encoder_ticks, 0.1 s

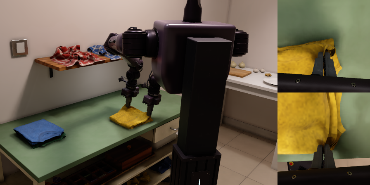R joints 78 7 -113 81 -56 -11 129, 454 35 832, 10 11 -99, 56 -83 -4, 3. L joints 82 10 -121 54 -57 2 -6, 604 132 832, 14 9 -99, 55 -83 0, 3. Torso joints 809. Base. Camera -1006 477 1492, 91 -23 -33, -23 -97 4
2938,2132,762,2967,1407,1917,3516,3,2979,2156,667,2664,1399,2068,1979,3,809,0,0,2048

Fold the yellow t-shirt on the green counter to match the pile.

2959,2124,761,2986,1395,1926,3544,0,3000,2182,675,2703,1384,2069,1982,0,808,0,0,2048
